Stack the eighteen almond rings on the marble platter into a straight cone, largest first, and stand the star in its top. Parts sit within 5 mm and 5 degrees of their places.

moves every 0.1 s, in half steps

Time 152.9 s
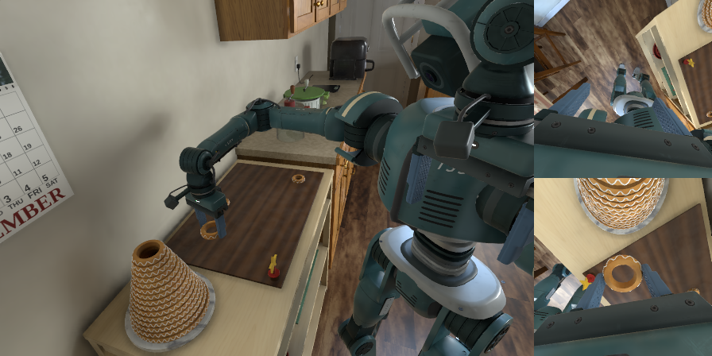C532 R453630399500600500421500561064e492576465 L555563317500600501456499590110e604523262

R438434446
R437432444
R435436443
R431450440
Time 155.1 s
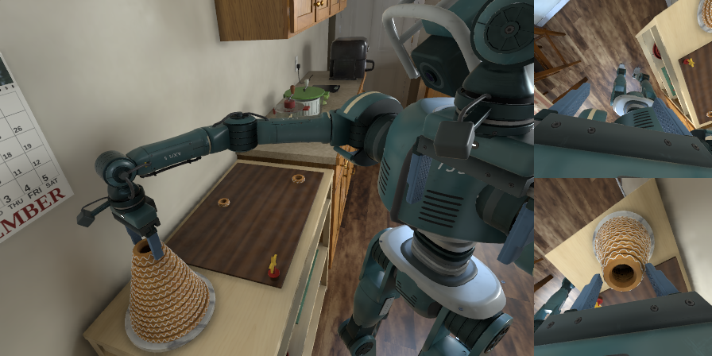C532 R423619373500600500420500560076e480571421 L555563317500600501456499590110e604523262

hold
hold
R500482500
R503466505
R517458523
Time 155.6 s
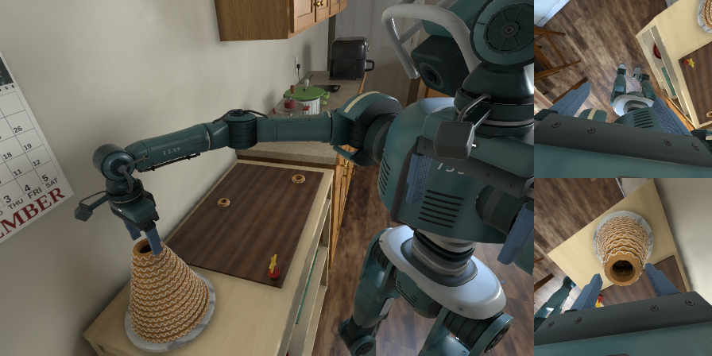C532 R424614373499600500420500560076e480569422 L555563317500600501456499590110e604523262

R531464548500500500495
R545490572501498498500e511492605
R556516585501496498500e520504619
R562532591501496498500e529516622
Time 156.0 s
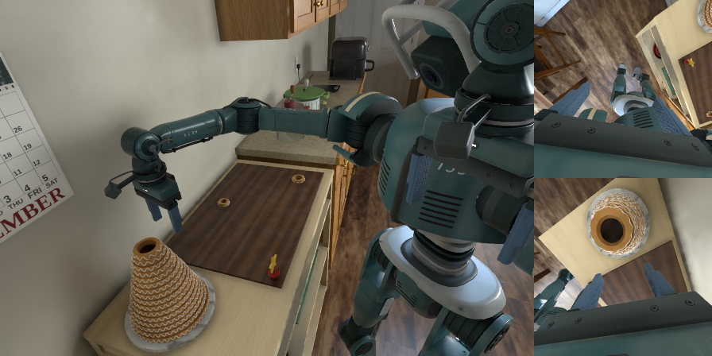C532 R434613389499600500419499559071e483568442 L555563317500600501456499590110e604523262

R562534591501496498500e538520614
R562534593501494498500
R560532591501494498500
R560532591501494498500
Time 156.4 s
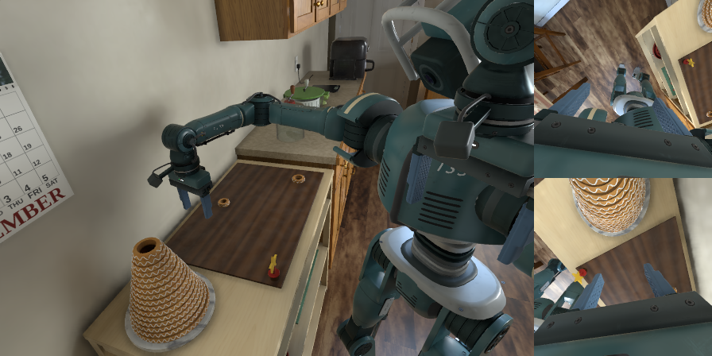C532 R447620409499600500417499555071e492572465 L555563317500600501456499590110e604524262

R560534591501494498500
R560532593500494500500
R560532591500494500500
R560532591501494498500
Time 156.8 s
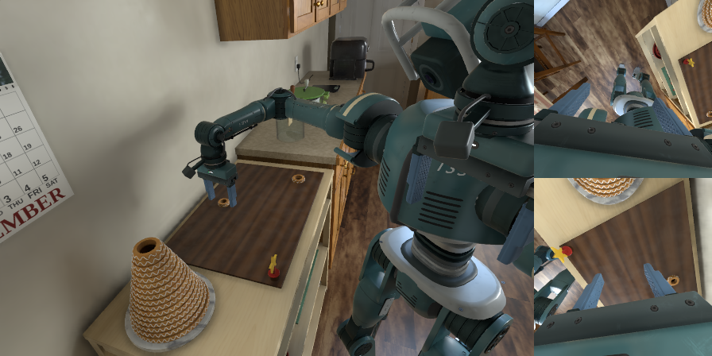C532 R461628428499600500414499551071e508574484 L555563317500600501456499590110e604524262

R560532591501492498500
R560532591501492498500
R560532591501494498500
R560530591500494500500
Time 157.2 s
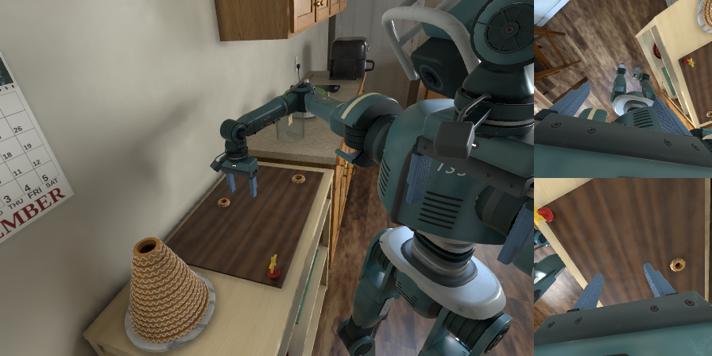C532 R474635448500600500412500547071e528574496 L555563317500600501456499590110e604524262

R559530588500492500500
R561532589500492500500
R560532591500494500500e595490515
R558530590500494500500e591492508
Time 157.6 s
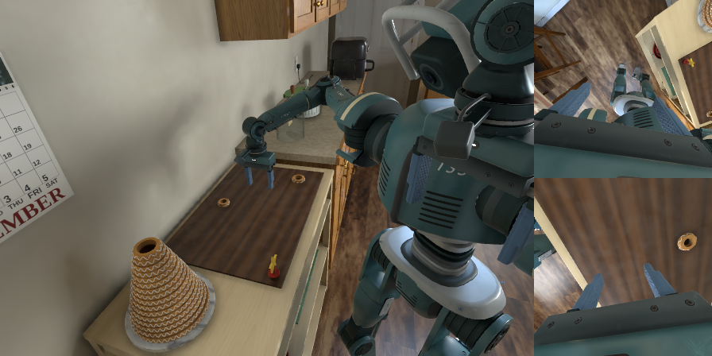C532 R487641468499600500409499542071e550571502 L555563317500600501456499590110e604524262

R558530590500494500500e586488503
R560532591501494498500e582492497
R558532590500494500500e576492494
R560532591500494500500e571494490
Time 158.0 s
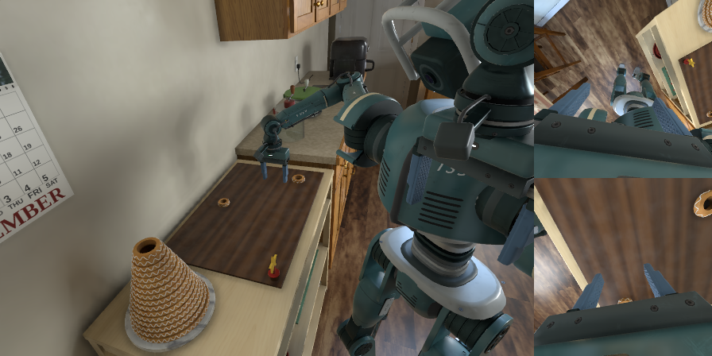C532 R500648488500600500407500538071e568570501 L555563317500600501456499590110e604524262

R558530590500494500500e561490489
R560532591501494498500e551498489
R558530590500496500500e542502489
R561532589500496500500e538506490
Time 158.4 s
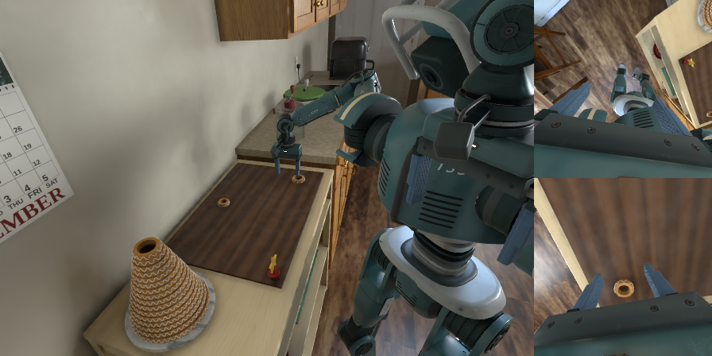C532 R513655507500600500406500534071e580569499 L555563317500600501456499590110e604524262

R559532588502496501500e529510491
R551538578502496501500e514502495
R541542563e493500502
R523538537
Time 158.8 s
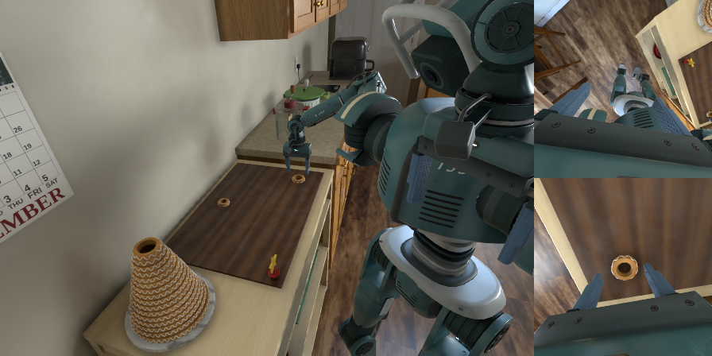C532 R523664523500600500405500532071e583570498 L555563317500600501456499590110e604523262

R508534515
R501522502
R500510500
hold
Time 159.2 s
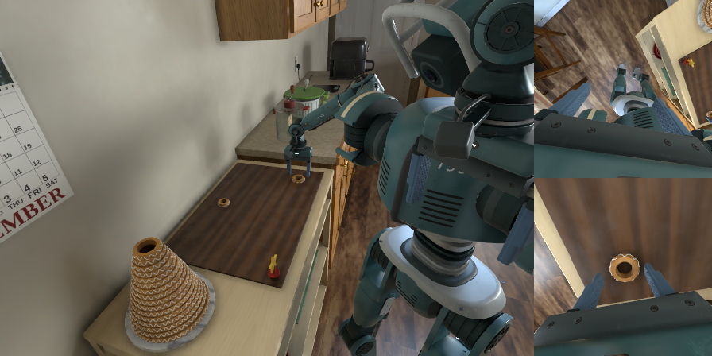C532 R524668524500600500405500532071e582572498 L555563317500600501456499590110e604523262

hold
hold
R499506502500498500500
R499514504
R499520504
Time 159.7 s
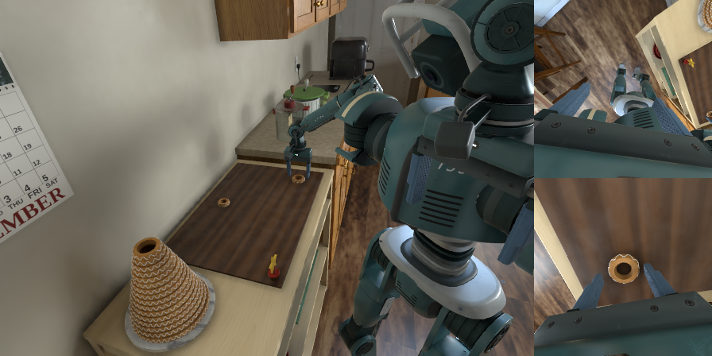C532 R524670524500600500405500531071e581572498 L555563317500600501456499590110e604523262

R500520500
R500518500
R500514500
R500510500
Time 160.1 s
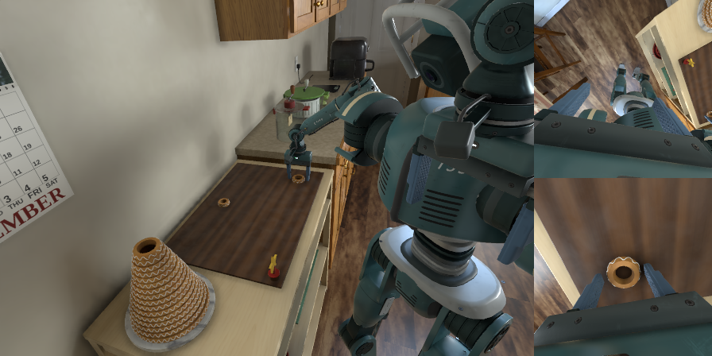C532 R524674524500600500405500531071e579574499 L555563317500600501456499590110e604523262

hold
R500502500
R500500500500500500480
hold
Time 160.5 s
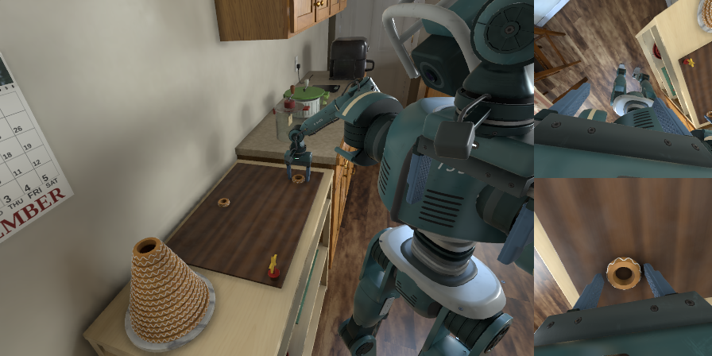C532 R524674524500600500405500531066e579575499 L555563317500600501456499590110e604523262

hold
hold
hold
hold
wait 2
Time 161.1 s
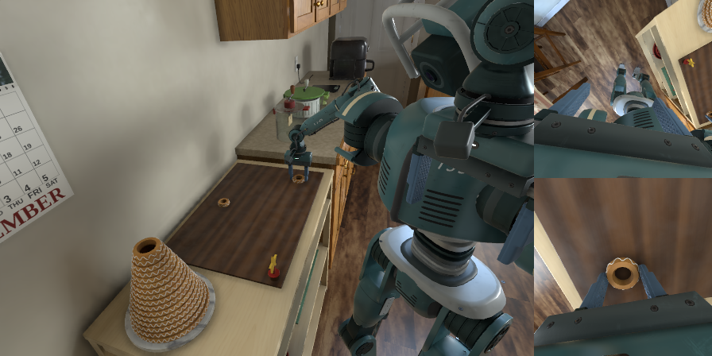C532 R524674524500600500405500531055e579574499 L555563317500600501456499590110e604523262

R500484500
R497464495
R484448475e509474496
R467440452e505472497
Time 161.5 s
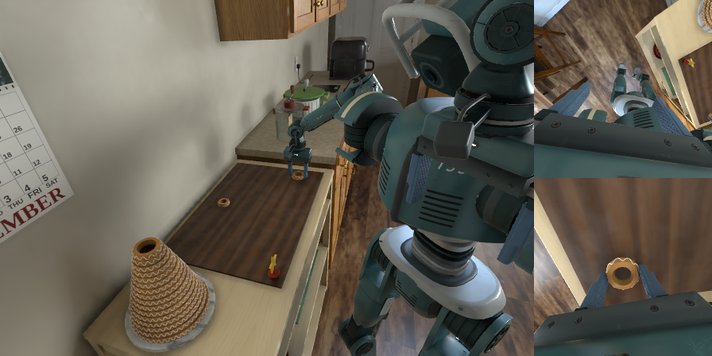C532 R522667522500600500405500531055e581571498 L555563317500600501456499590110e604523262

R455448430e489474501
R446460417e478480504
R441466412e467492508
R439466411e462494509
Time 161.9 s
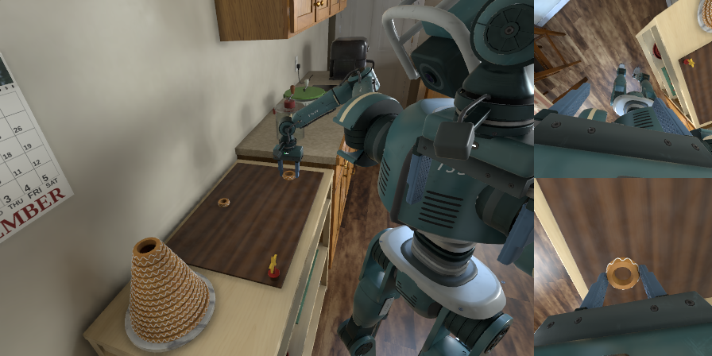C532 R511657505500600501405500531055e577566499 L555563317500600501456499590110e604523262

R441466412498502499500e458498509
R443466410e448502509
R442464410e446506508
R441466412e436508508
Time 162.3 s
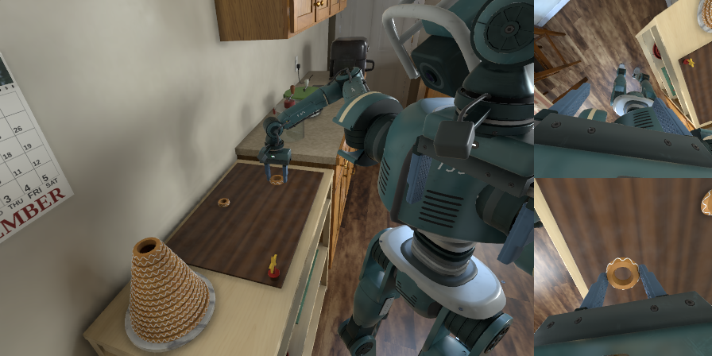C532 R498650486500600500405500532055e566566501 L555563317500600501456499590110e604523262

R441466412e427514503
R441466412e421514500
R443466410e420520497
R441464412e413518491
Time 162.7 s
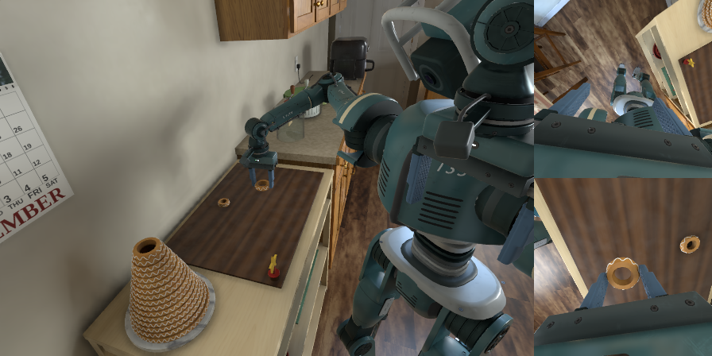C532 R486642466500600500405500532055e550570501 L555563317500600501456499590110e604523262

R441468412500502500500
R441466412
R441466412
R441466412
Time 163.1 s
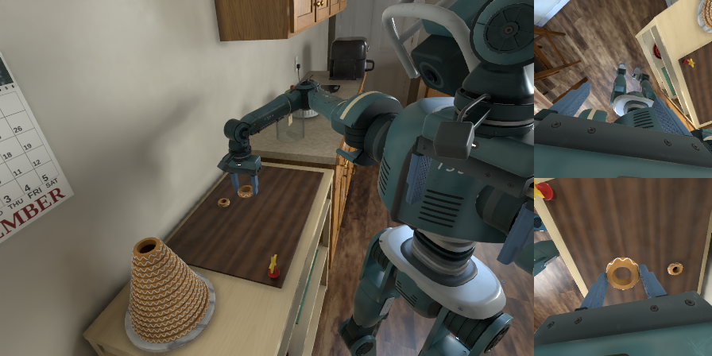C532 R473634447501600500406501533055e529573496 L555563317500600501456499590110e604523262

R441466412
R441464412
R443466412
R441466412
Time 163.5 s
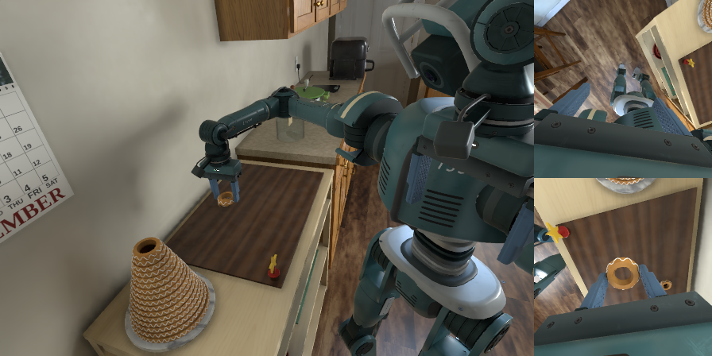C532 R460627428501600500406501533055e509575485 L555563317500600501456499590110e604523262

R441466412
R441466412
R441466412501502502500e434488416
R442464410e442482408
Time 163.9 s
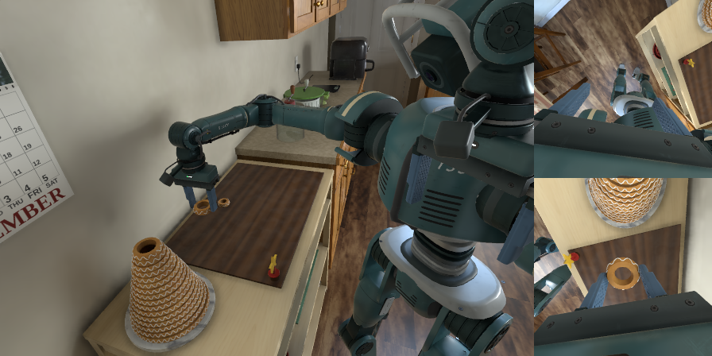C532 R447619409501600500406501534055e493574467 L555563317500600501456499590110e604523262

R442464410e451478406
R443466412e458482402
R441468412
R441474412
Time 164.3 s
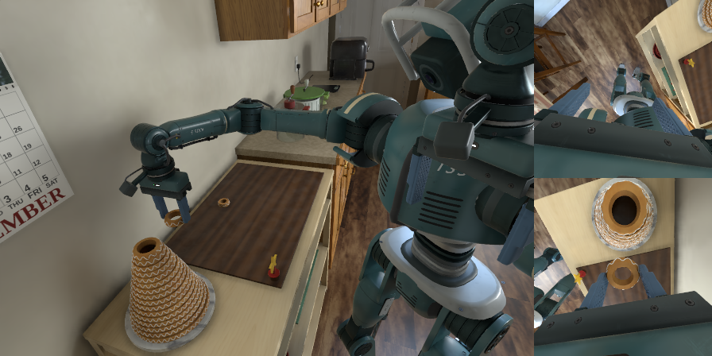C532 R435612389501600500406500534055e483570445 L555563317500600501456499590110e604524262

R444484416
R449496426
R466510449
R482520474
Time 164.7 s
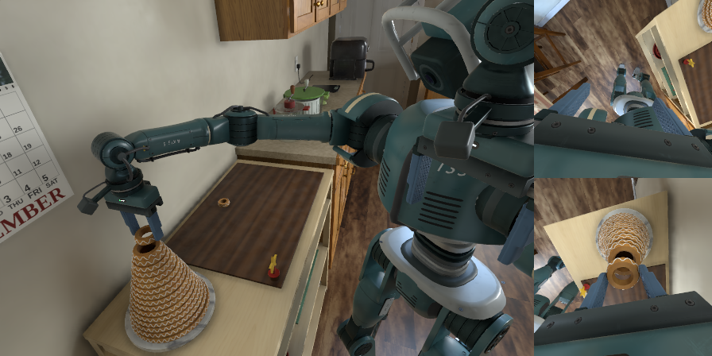C532 R425610373500600501406500534055e481568422 L555563317500600501456499590110e604524262

R491518494
hold
R499502502
hold
hold
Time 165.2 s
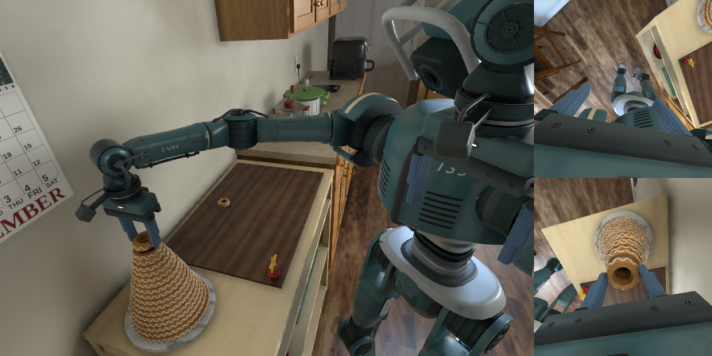C532 R424612373500600500406500534055e481569420 L555563317500600501456499590110e604524262

hold
R499506502
R499512502
R499514502
R500510500498502499511
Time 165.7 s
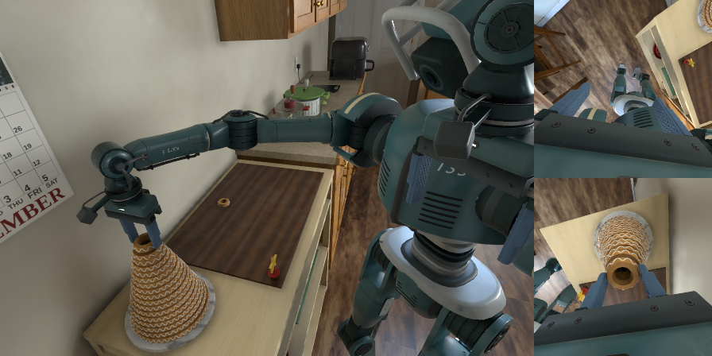C532 R423614373500600500406500534055e480569421 L555563317500600501456499590110e604524262

R500506500
R500502500500500500500
hold
hold
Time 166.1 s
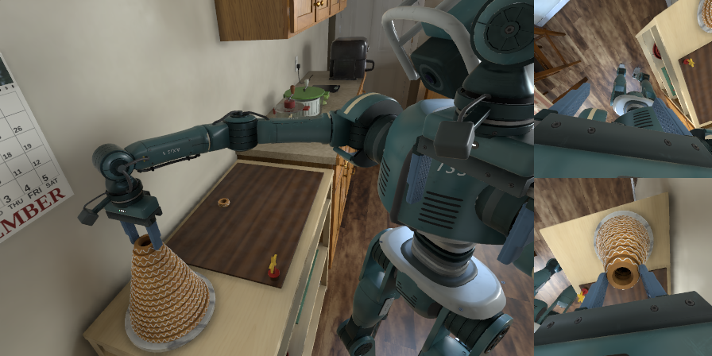C532 R423615373500600500406500535055e480570421 L555563317500600501456499590110e604524262

hold
hold
hold
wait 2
R501484498
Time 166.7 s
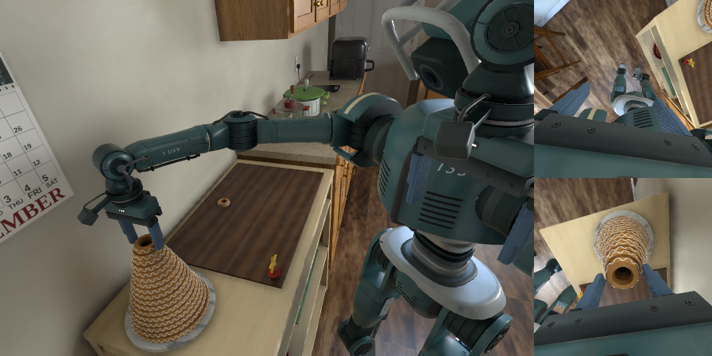C532 R423615373500600500406500535066e480570421 L555563317500600501456499590110e604524262

R501468502
R504460522
R508464548500500500496
R512494572
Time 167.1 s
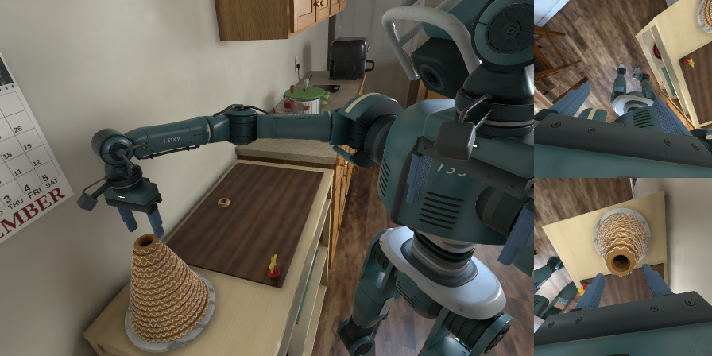C532 R424608378500600500406500535063e481567426 L555563317500600501456499590110e604524262

R515528589
R518548596
R518548594501498498500
R518548594
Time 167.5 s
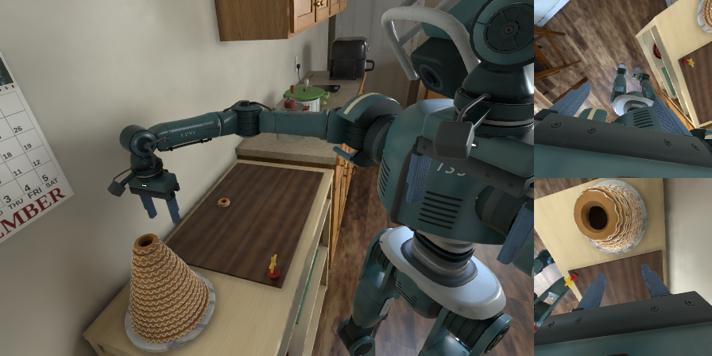C532 R428616397500600500406500534062e484572447 L555563317500600501456499590110e604524262

R518546594
R518548594
R518548594
R518548594500498500500
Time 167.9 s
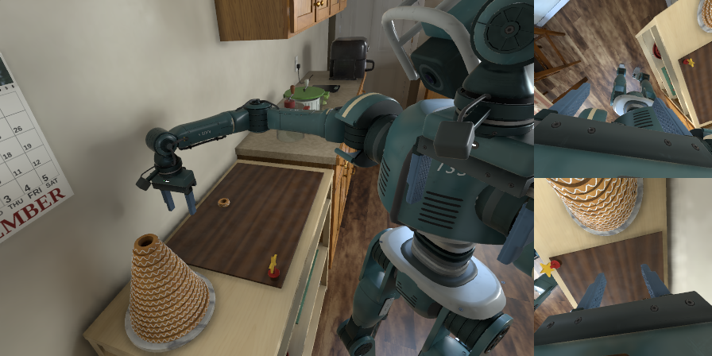C532 R432626418500600500406500534062e491576464 L555563317500600501456499590110e604524262

R518546594
R518546594
R518548594
R516548593
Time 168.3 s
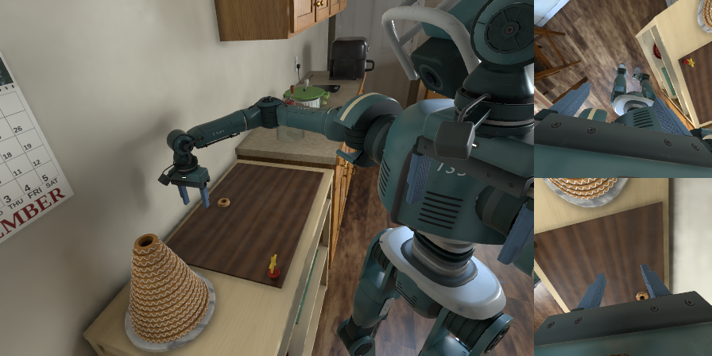C532 R436636438500600500406500533062e501578477 L555563317500600501456499590110e604524262

R516546593
R518546594500498500500
R518548594
R518548594
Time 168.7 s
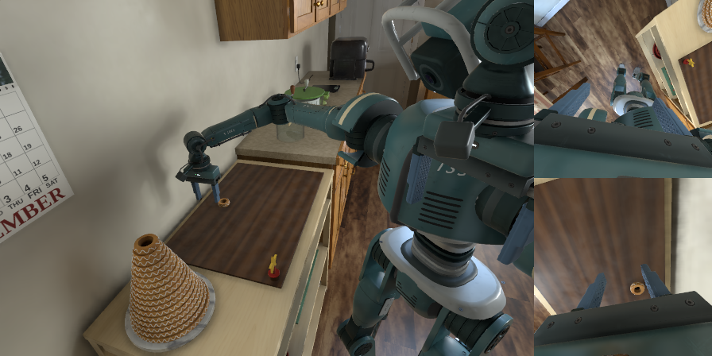C532 R440647459500600500405500532062e509579485 L555563317500600501456499590110e604524262

R518546594
R518546594
R517548592
R514552578
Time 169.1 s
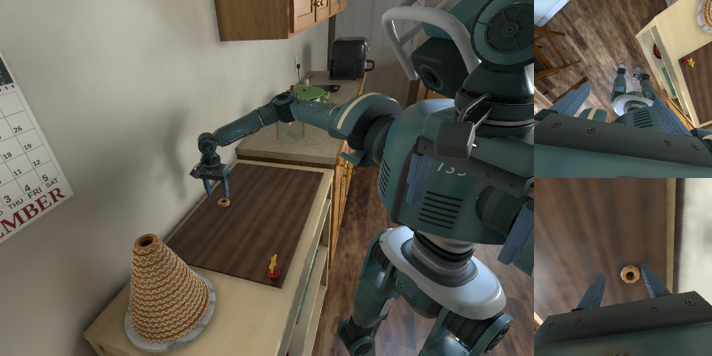C532 R444657479500600500405500532062e514579489 L555563317500600501456499590110e604524262

R511552559
R506544531
R501532511e488502492
R500520500
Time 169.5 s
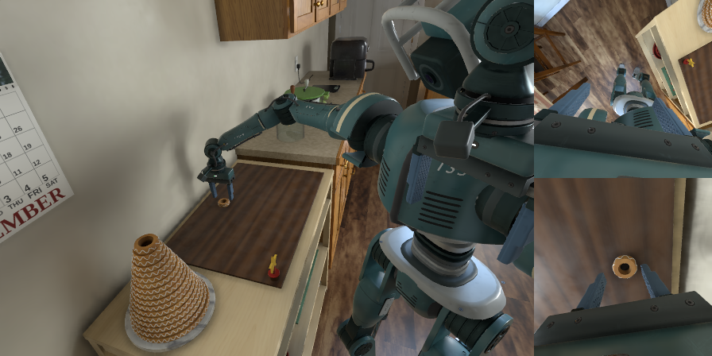C532 R445667487500600500405500532062e513580488 L555563317500600501456499590110e604523262

R500508500
hold
R500500500
hold
hold
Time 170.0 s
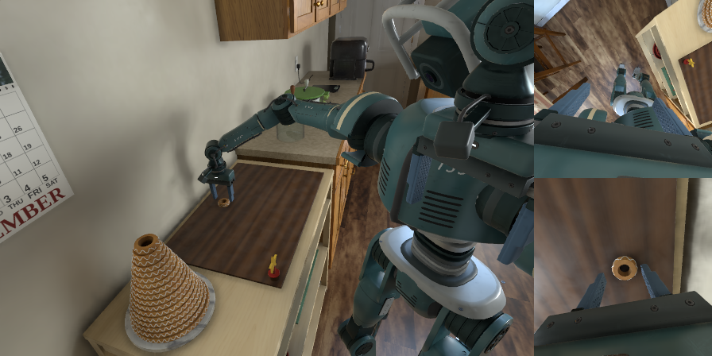C532 R445668487500600500405500532062e513580487 L555563317500600501456499590110e604523262

R499508502
R498514506
R499518504500498500500
R499518502
